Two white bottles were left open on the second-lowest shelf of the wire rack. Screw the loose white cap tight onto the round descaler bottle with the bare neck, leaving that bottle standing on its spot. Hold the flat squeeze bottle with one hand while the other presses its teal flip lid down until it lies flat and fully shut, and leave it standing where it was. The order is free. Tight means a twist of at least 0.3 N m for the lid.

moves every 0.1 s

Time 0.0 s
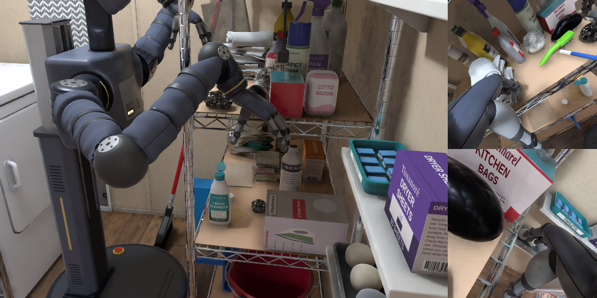C525 R521590456500600500599500486096t515488623i521606624m504606625r487607622l472604602e455575399 L472551553500600500401500514096t515512623i521394624m504394625r487393622l472396602e458520635

hold
Lm500502500
Li498500500m500519499r500511501l500502501
Li496500500m500544485r500542494l502524507
Li495500500m502556462r502564467l506554496
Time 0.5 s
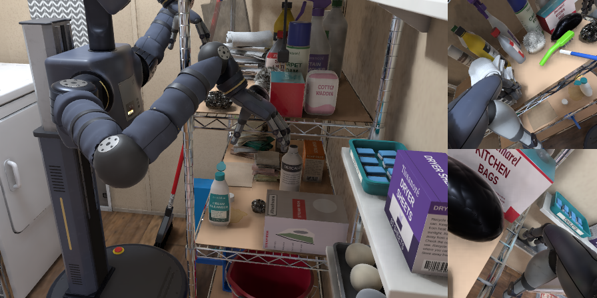C525 R521590456500600500599500486096t515488623i521606624m504606625r487607622l472604602e455575399 L472551553500600500401500514087t515512623i518395624m504426618r487421621l473409608e458520635

Lm502543456r503552448l507562468
Li498500500m502519468r502525453l504539454
Lr501504475l501512464
Lm500501494l500500483
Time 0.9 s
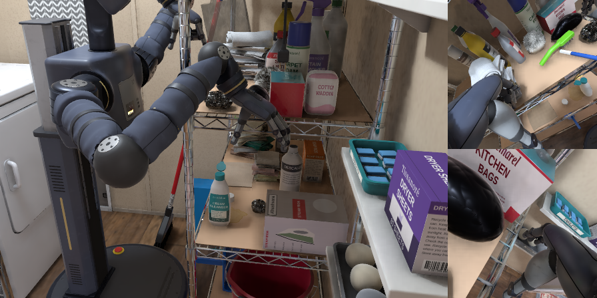C525 R521590456500600500599500486096t515488623i521606624m504606625r487607622l472604602e455575399 L472551553500600500401500514072t515512623i516395624m506456579r490460569l478461566e458520635

Lm500500495r500500498
Lr500500498l501500497
Le506502498
Le511504497
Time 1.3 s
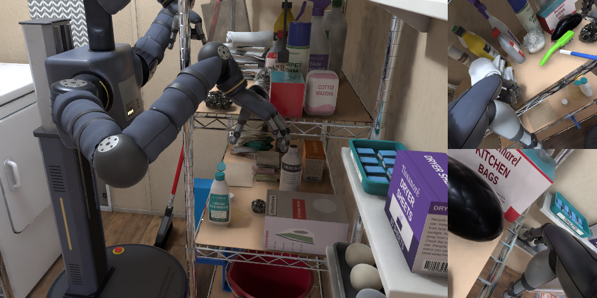C525 R520590456500600500599500486096t515488623i521606624m504606625r487607622l472604602e455575399 L472551553500600500401500514072t515512623i516395624m506456574r490460566l479461560e459520635

hold
hold
hold
hold
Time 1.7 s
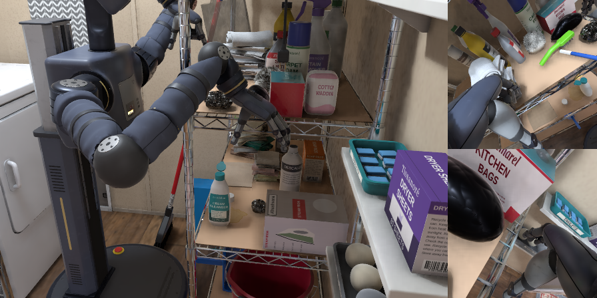C525 R521590456500600500599500486096t515488623i521606624m504606625r487607622l472604602e455575399 L472551553500600500401500514072t515512623i516395624m506456574r490460566l479461560e461521634

hold
R498502488502503501500 L500500500
R496504474504506501500
R494507464507510502500
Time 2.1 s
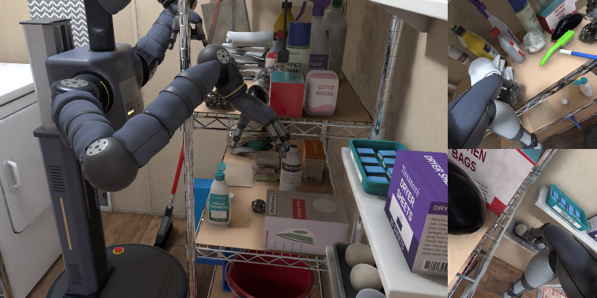C525 R520591449499600504598502480096t515488623i521606624m504606625r487607622l472604602e451576396 L472551553500600500401500514072t515512623i516395624m506456574r490460566l479461560e461521634

R493510461509513503500
R494513470510514505500
R496515483511514506500
R497517493511514507500
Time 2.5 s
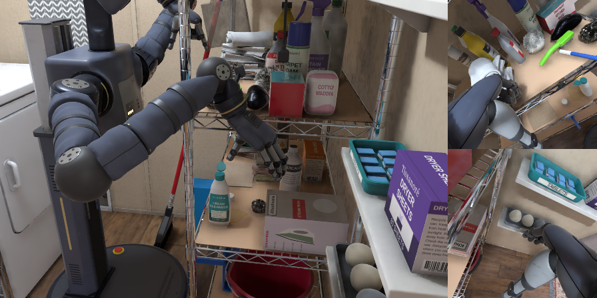C525 R517597439493598520591514462096t515488623i521606624m504606625r487607622l472604602e441578391 L472551553500600500401500514072t515512623i516395624m506456574r490460566l479461560e461521634

R497518497510514507500
R498518499510514507500
R498519501510514507500
R499519504509514508500
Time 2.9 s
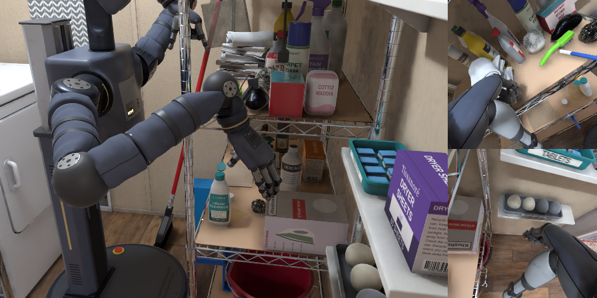C525 R516605440489592536579530447096t515488623i521606624m504606625r487607622l472604602e439581391 L472551553500600500401500514072t515512623i516395624m506456574r490460566l479461560e461521634

R499519505509514508500
R500519506509514508500
R500519507509514508500
R500519508509514508500
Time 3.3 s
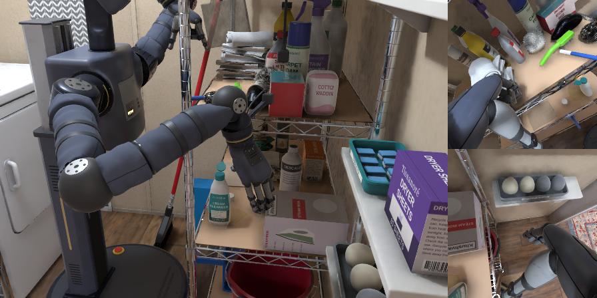C525 R516613443487585551562547437096t515488623i521606624m504606625r487607622l472604602e441584392 L472551553500600500401500514072t515512623i516395624m506456574r490460566l479461560e461521634

R500519509509514508500
R500519509508514508500
R500518509508515508500
R500518510508515509500
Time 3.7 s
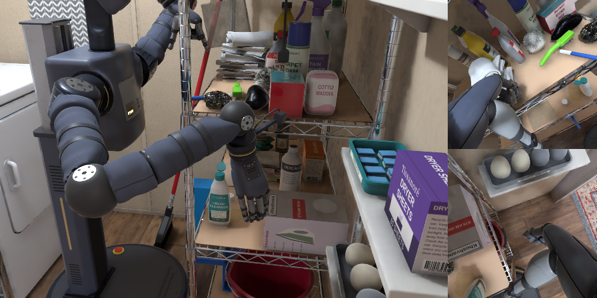C525 R516620447490577564541561433096t515488623i521606624m504606625r487607622l472604602e442588394 L472551553500600500401500514072t515512623i516395624m506456574r490460566l479461560e461521634

R500518510508514509500
R499517510507514509500
R500516509507514509500
R500513508506512508500
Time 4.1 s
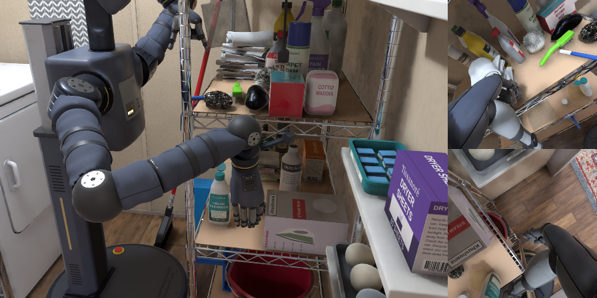C525 R516627452494568573518573434096t515488623i521606624m504606625r487607622l472604602e444591395 L472551553500600500401500514072t515512623i516395624m506456574r490460566l479461560e461521634

R500510506504509506500
R500505504
R500502502500501501500
R500500500
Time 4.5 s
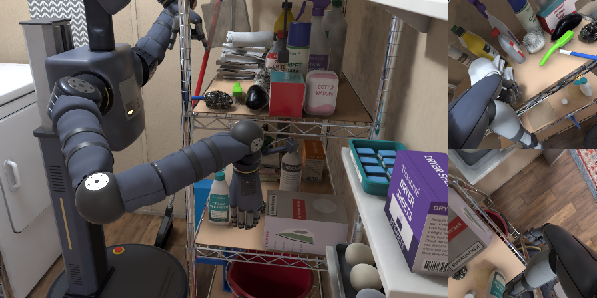C525 R516629453496566575511575434096t515488623i521606624m504606625r487607622l472604602e445593396 L472551553500600500401500514072t515512623i516395624m506456574r490460566l479461560e461521634

hold
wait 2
R499499497501502502500 L496502499497499503500t500492501i500508501
R499499494503505504500 L492505498494497506500t500488501i500511501
R499499490504507507500 L488507497492496508500t500487501i500512501
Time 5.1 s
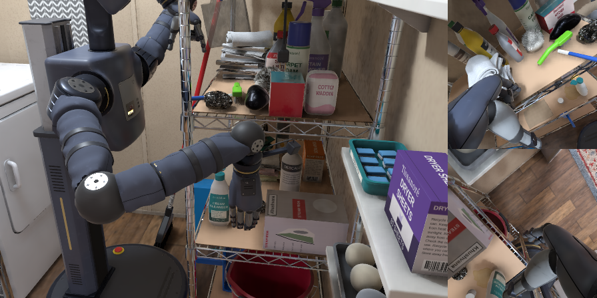C525 R516629452496565576506576435096t515488623i521606624m504606625r487607622l472604602e445593396 L470552552496600496401496512061t515505624i516402625m506456574r490460566l479461560e461522635

R498499488505508509500 L485508496490495510500t500487500i500513500
R497498487506509510500 L485509496489494512500t500487500i500512500
R497499487505509510500 L485509495489494512500i500511500m500500499l500500499
R498499487505509510500 L486509494489494512500t500497500i500503500m501500500
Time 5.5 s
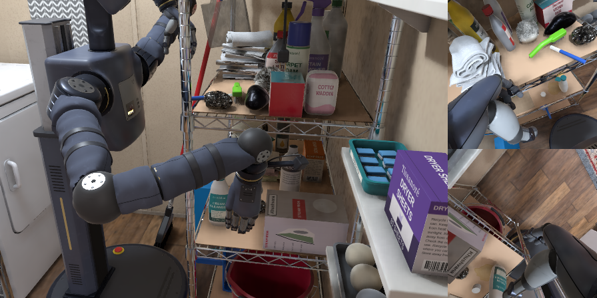C525 R515628447498558581487580442096t515488623i521606624m504606625r487607622l472604602e444592396 L463555550481596479402482506039t515490624i516417625m506456574r490460566l479461560e460526639

R498498487505509509500 L486508493490494512500t500492500i500509500m500500499
R498499489505507508500 L488507494491496511500t500499500i500499500m500500501
R498500492503505506500 L491505495493497508500
R499500496502503503500
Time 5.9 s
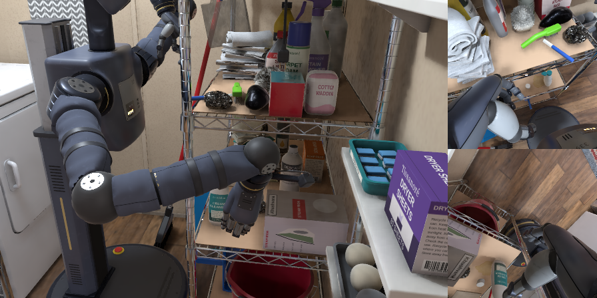C525 R514628442500553585472581449096t515488623i521606624m504606625r487607622l472604602e444592396 L457558547469589465405468502034t515487624i516419625m506456574r490460566l478461559e460529641

L499501500499499502500
hold
L500500500
hold
R500502500 L500502500
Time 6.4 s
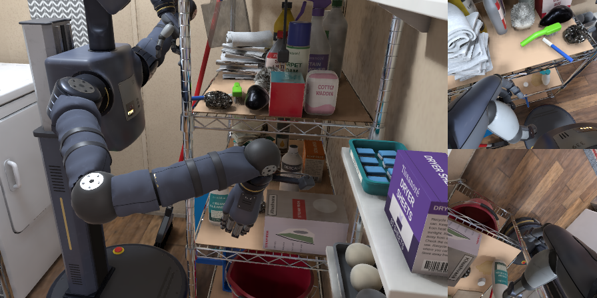C525 R514628442501552585471582450096t515488623i521606624m504606625r487607622l472604602e444592395 L457558546468588464406467502036t515488624i516417625m506456575r490460566l478461559e460530641

R500506500e501505500 L500506500e499505500
R500511500e501511500 L500511500e498511500
R500515500e501516500 L500515500e499517500
R500519500e500519500 L500519500e500520499
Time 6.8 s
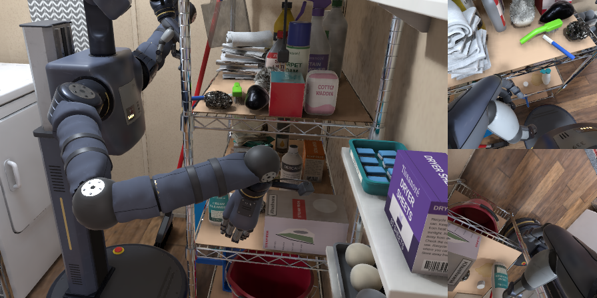C525 R514631442500552585471582450096t515488623i521606624m504606625r487607622l472604602e444596395 L457562546468588464406467502036t515488624i516417625m506456575r490460566l478461559e460534642

R500523500e500522500 L500523500e501522500
R500527500e500523500 L500527500e501523501
R500524500e500522500 L500525500e500522501
R500522500e500521500 L500523500e500521500
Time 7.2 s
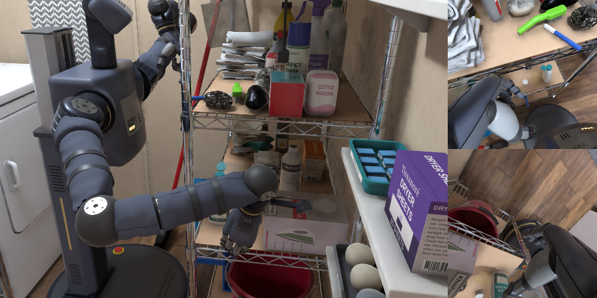C525 R514643442500552585471582450096t515488623i521606624m504606625r487607622l472604602e444606395 L457574546468588464406467502036t515488624i516417625m506456575r490460566l478461559e460543642

R500519500e500520500 L500519500e500520500
R500520500e500520500 L500519500e500520500
R500519501e501520500 L500519500e500520500
R500521501e500520500 L499521500e500520500
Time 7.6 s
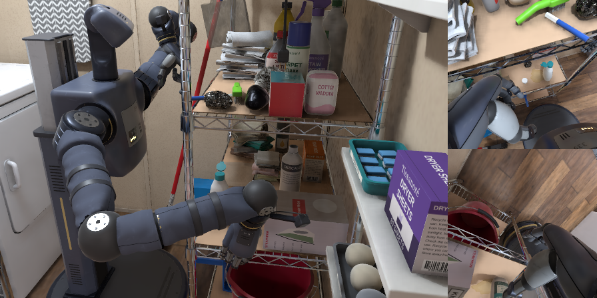C525 R515651442501552585471582450096t515488623i521606624m504606625r487607622l472604602e444615396 L457582546468588464406467502036t515488624i516417625m506456575r490460566l478461559e460552642

R500520500e500520500 L499520500e500520500
R500519499e500520500 L500519500e500520500
R500519500e500520500 L500519500e500520499
R500521500e500521500 L500521500e500520500
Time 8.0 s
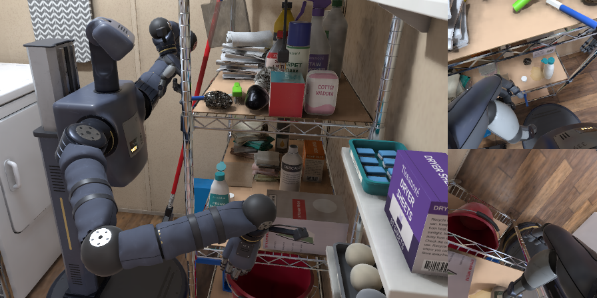C525 R515660442501552585471582450096t515488623i521606624m504606625r487607622l472604602e444623395 L457591546468588464406467502036t515488624i516417625m506456575r490460566l478461559e460561642

R500521500e500520500 L500520500e500520500
R500519500e500520500 L500519500e500520500
R500520500e500520500 L500520500e500520500
R499520500e500520500 L500520500e500520500
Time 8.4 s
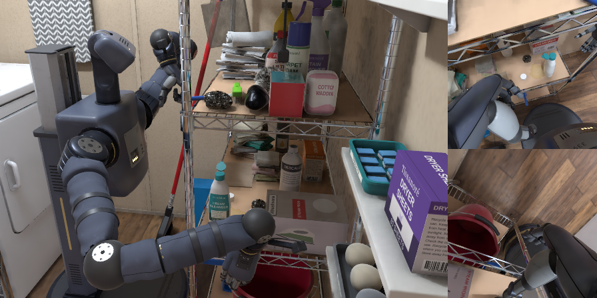C525 R515668442501552585471582450096t515488623i521606624m504606625r487607622l472604602e444632396 L457598546468588464406467502036t515488624i516417625m506456575r490460566l478461559e460569642

R499520500e500520500 L500520500e500520500
R500519500e500520500 L500519500e500520500
R500519500e501520500 L500519500e500520500
R500520500e501520500 L500520500e500521500
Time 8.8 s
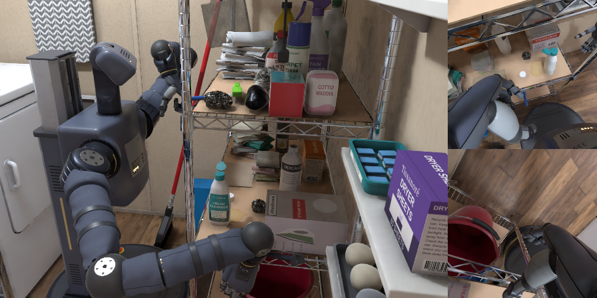C525 R514677442500552585471582450096t515488623i521606624m504606625r487607622l472604602e444641395 L457608546468588464406467502036t515488624i516417625m506456575r490460566l478461559e460578642

R500521500e500521500 L500521500e500521500
R500521500e500521500 L500521500e500521500
R500520500e500521500 L500521500e500521500
R500520500e500521500 L500521500e500521500
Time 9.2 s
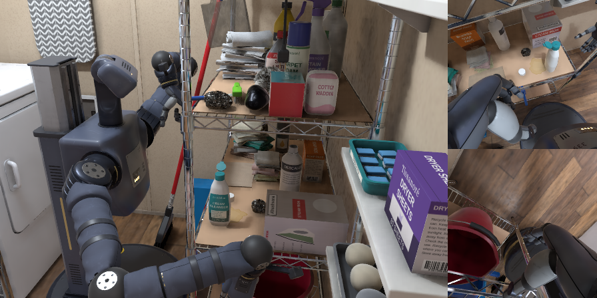C525 R514686442501552585471582450096t515488623i521606624m504606625r487607622l472604602e444649395 L457617546468588464406467502036t515488624i516417625m506456575r490460566l478461559e460587642

R500519500e501520500 L500518501e500520500
R500515500e501518500 L500514500e499518499
R500510500e501514500 L499510500e499514499
R500505500 L499506500
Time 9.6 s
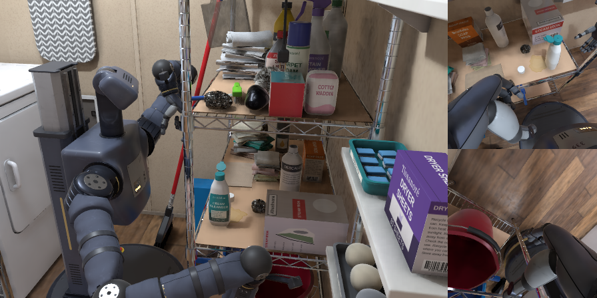C525 R514693442500552585471582450096t515488623i521606624m504606625r487607622l472604602e444657395 L457623546468588464406467502036t515488624i516417625m506456575r490460566l478461559e460595641

hold
hold
hold
hold
hold
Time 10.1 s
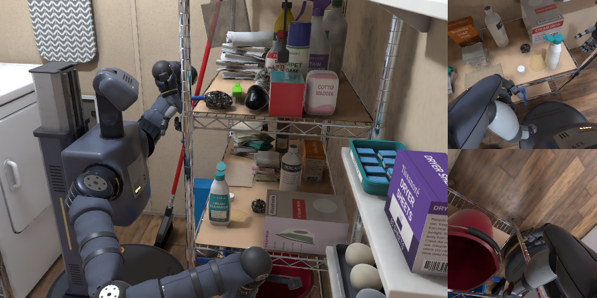C525 R515693442501552585471582450096t515488623i521606624m504606625r487607622l472604602e444657395 L457624546468588464406467502036t515488624i516417625m506456575r490460566l478461559e460595641

R499501501501503503500 L498504496500500504500
R499501501502505505500 L496509492499500509500
R499501502504508508500 L494513487499500514500
R499500502506510510500 L492516484499499517500
